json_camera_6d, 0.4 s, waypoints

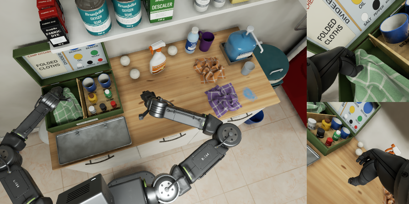R -36 7 1066, -3 34 94, -42 -86 29, 53, tips 13 7 105, 18 72 106, 3 72 105, -11 73 102, -24 74 92. L -504 -30 1177, -2 34 94, 29 90 -32, 0, tips 17 -36 102, 17 -55 104, 2 -43 108, -10 -40 103, -23 -41 92. Base. Camera 2077, 1 -37 -93
{"right": {"position": [-0.036, 0.007, 1.066], "rotation": [-0.909, 0.383, -0.165, -0.416, -0.860, 0.295], "gripper": 0.053, "thumb": [0.013, 0.007, 0.105], "index": [0.018, 0.072, 0.106], "middle": [0.003, 0.072, 0.105], "ring": [-0.011, 0.073, 0.102], "little": [-0.024, 0.074, 0.092]}, "left": {"position": [-0.504, -0.030, 1.177], "rotation": [0.955, -0.269, 0.122, 0.295, 0.899, -0.323], "gripper": 0.000, "thumb": [0.017, -0.036, 0.102], "index": [0.017, -0.055, 0.104], "middle": [0.002, -0.043, 0.108], "ring": [-0.010, -0.040, 0.103], "little": [-0.023, -0.041, 0.092]}, "base": [0.000, 0.000, 0.000]}

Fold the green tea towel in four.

{"right": {"position": [-0.036, 0.007, 1.066], "rotation": [-0.909, 0.384, -0.163, -0.416, -0.860, 0.295], "gripper": 0.053, "thumb": [0.013, 0.007, 0.105], "index": [0.018, 0.072, 0.106], "middle": [0.003, 0.072, 0.105], "ring": [-0.011, 0.073, 0.102], "little": [-0.023, 0.074, 0.092]}, "left": {"position": [-0.508, -0.036, 1.186], "rotation": [0.955, -0.269, 0.122, 0.295, 0.900, -0.322], "gripper": 0.000, "thumb": [0.016, -0.058, 0.089], "index": [0.017, -0.045, 0.101], "middle": [0.005, -0.029, 0.100], "ring": [-0.010, -0.041, 0.102], "little": [-0.023, -0.041, 0.092]}, "base": [0.000, 0.000, 0.000]}
